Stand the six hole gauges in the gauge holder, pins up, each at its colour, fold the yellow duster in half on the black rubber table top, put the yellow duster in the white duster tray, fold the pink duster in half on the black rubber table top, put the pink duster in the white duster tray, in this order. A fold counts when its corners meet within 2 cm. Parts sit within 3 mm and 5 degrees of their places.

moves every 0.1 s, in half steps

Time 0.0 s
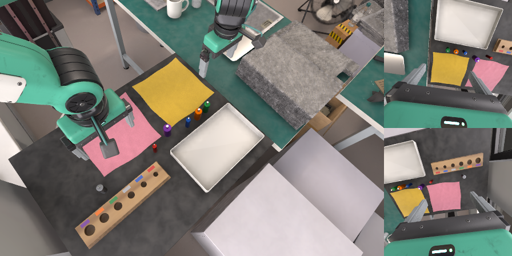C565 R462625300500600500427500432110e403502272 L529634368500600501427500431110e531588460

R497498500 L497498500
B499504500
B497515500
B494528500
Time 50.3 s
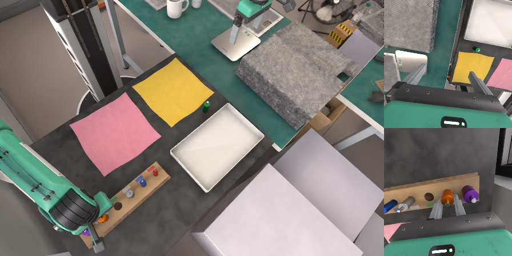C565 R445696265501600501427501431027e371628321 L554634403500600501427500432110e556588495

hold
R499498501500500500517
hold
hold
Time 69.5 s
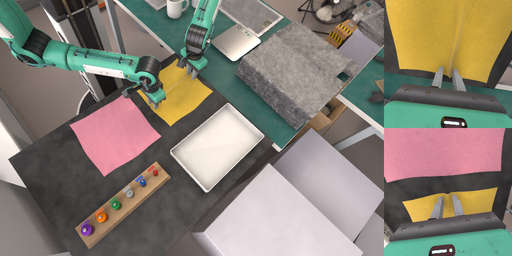C565 R476704372500600501430500572017e384648386 L516704411499600500430499571021e541612492

R497504500500500500490 L499504501500500500490
R497504500500500500492 L499504501499500499490
L499504501499500499493
R497504500500500500497
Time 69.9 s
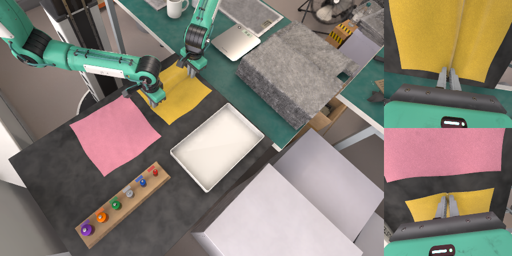C565 R476704372500600500430500572003e385648386 L516704411500600499430500571009e541612492

hold
R497504500500500500504
L500504500501500499497
L500504500501500499505
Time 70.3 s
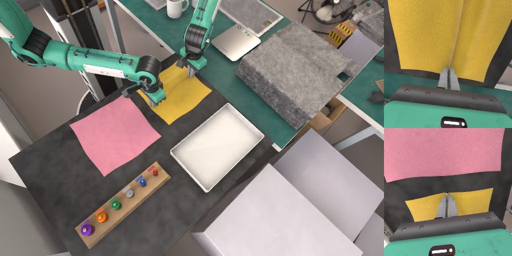C565 R476704372500600500431500572004e385648386 L516704411500600500430500571005e541613492

L501504499500500500500
hold
hold
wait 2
R497504500500500500495 L501504499499500499490
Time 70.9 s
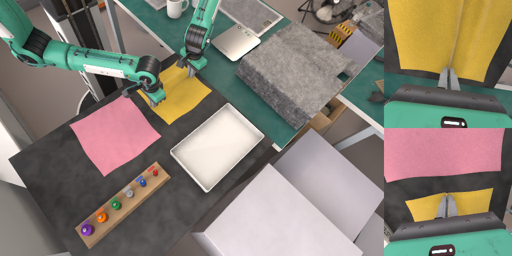C565 R476704372500600500431500572004e385648386 L516704411499600500430499571005e541613492

hold
hold
hold
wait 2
R494484503499500499500 L499484501
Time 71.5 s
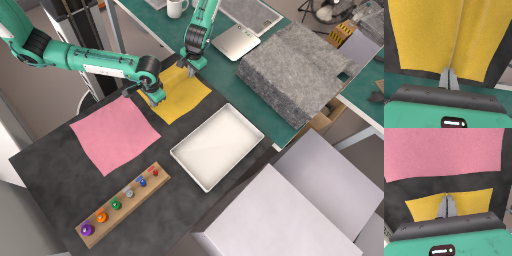C565 R476704372500600500431500572003e385648386 L516703411500600500430500571003e541613492

R490462507e486500499 L494460505497500497500
R485434514497500497500 L487434512496500496500
R481416518496500496500 L481416518496500496500
R477408519496500496500 L479406519496500496500
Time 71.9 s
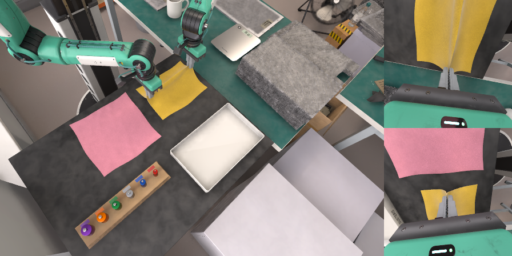C565 R474691374502600498431503572003e381648388 L514691413502600497430504571003e544607497

R479404519496498496500e493500507 L481402518496500496500e520460522
R487410512494500497500e503500500 L488408511496500496500
R497430500494500497500 L497428500497500497500
R519486477 L519486477
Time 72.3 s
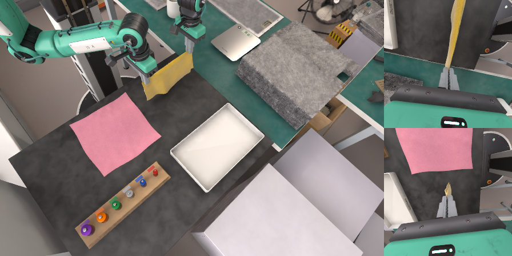C565 R472672376506600494430508571003e381648389 L512671415505600494430508571003e547600501

R540540455501500501500 L540542458
R552564444503500503500 L549564447504500502500
R552566444504500502500e548496464 L552566444506500503500
R549568447506500503500e548494461 L549568447504500504500
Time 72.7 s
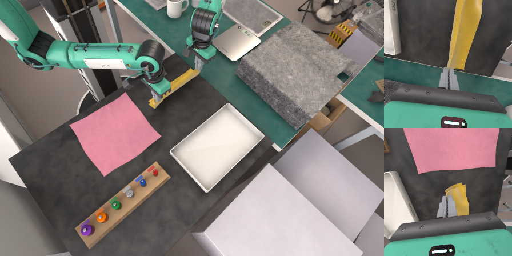C565 R483686364503600497430504571003e390647383 L523686403503600497430504571003e547605492

R546570450506500503500e553492463 L547568451504500504500
R543564452506500503500e552490465 L543562455504500504500
R541556456e552488468 L540556458
R533540465500502500500e542490475 L533540467501500499500
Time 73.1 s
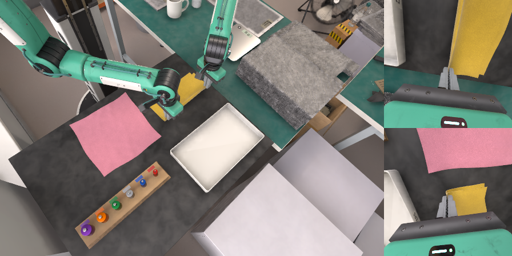C565 R493700355500600500430500572003e401645375 L533699393500600500430500571003e546611480

R521524475 L521524478
R509510486 L510508488500500500500
hold
L497498500
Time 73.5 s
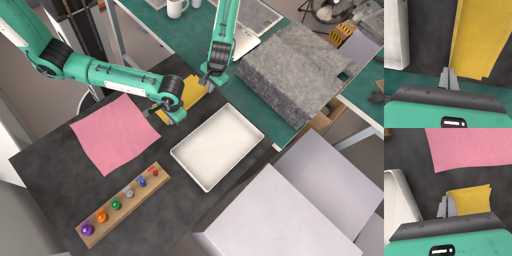C565 R496702352500600500431500572003e405644373 L536701391499600500430500571003e545613477

hold
R497500500
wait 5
R497500500
hold
hold
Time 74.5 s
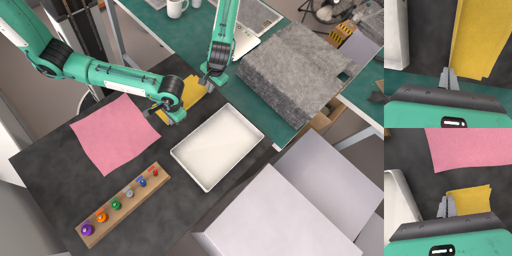C565 R496702352500600500431500572003e404644373 L535701391499600500430500571003e545613477

R497498500500500500527 L499498501500500500527
hold
R497500500 L497498500
hold
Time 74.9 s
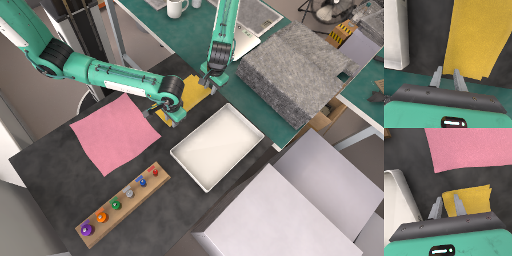C565 R495702352500600500431500572029e404644373 L536702391499600500430500571030e545613477

R497496500501500501500 L497496500
R497488500506500503500 L499488499504500502500
R500478500510500507500 L499478499508500506500
R501470499512500510500 L499470499512500513500
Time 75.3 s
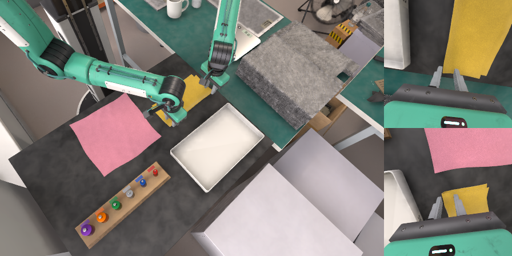C565 R495700352497600504431495572030e407644372 L536699391497600503430496571030e546612476

R500466497514500512500 L500466497514500515500
R499470499511498512500e529488479 L500470497512500510500
R499478499508498509500e522490474 L497478500510500507500
R497488500504500504500e512494484
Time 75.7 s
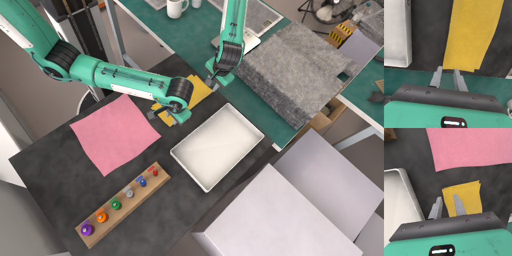C565 R496694352488599512431483570030e412641369 L536693391488599512431483570030e548610472

R497494500 L499496501501500501500
hold
hold
L497498500
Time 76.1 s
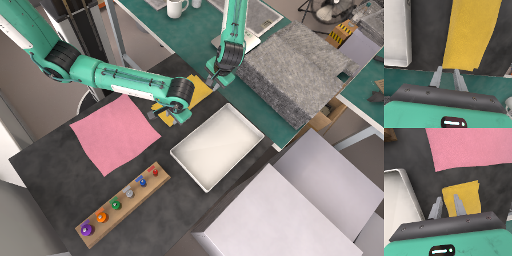C565 R496694352488598512431483570030e412641368 L536693391487598512431482570030e548610472

hold
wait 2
L481500509496500496471
L464502520493500493500
L444504530489500488500
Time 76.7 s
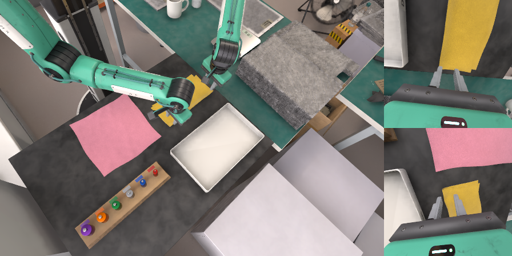C565 R496694351488598512431483570030e412641368 L532693393490599510431486571030e547611475

L433508534485500487500
L441524530486500488500
L458536522492500491500
L475536512496500496500
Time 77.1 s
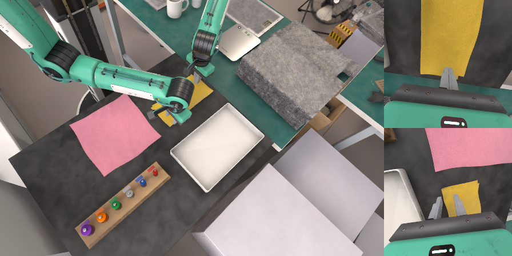C565 R496694352488598512431483571030e412641368 L521699399499600501430499571000e543613483

L491528502
L497518500
L497510500
hold
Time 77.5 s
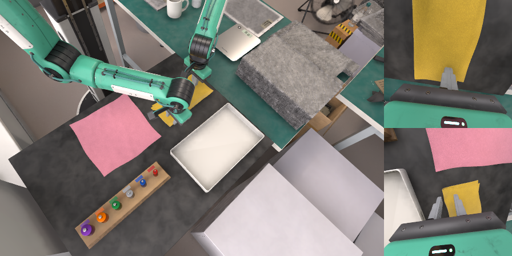C565 R496694351488598512431483571030e412641368 L520703399500600500430499571000e542615483

hold
hold
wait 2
L491502502
L486502505
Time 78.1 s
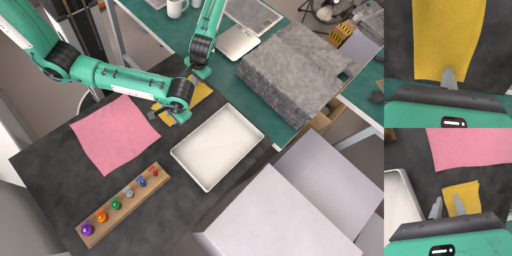C565 R496694352488598512431483570030e412641368 L520703399500600500430500571000e542615483

L481502506
L481502506
L480502508
L483500508
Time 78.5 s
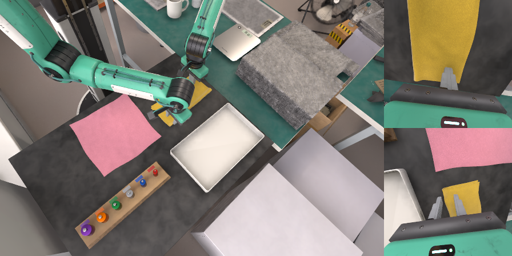C565 R496694351488598512431483571030e412641368 L517703400500600500430500571000e541616483

L483500508
L481500506
L486492505
L491478502
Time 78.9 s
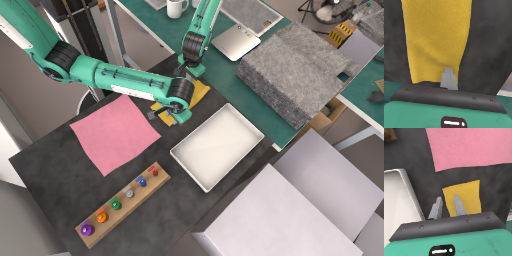C565 R496694352488598512431483571030e412641368 L514703402500600500430499571000e540616484

L504456496
L519444488503500503500
L546460476508500509500
L571484465512500510500
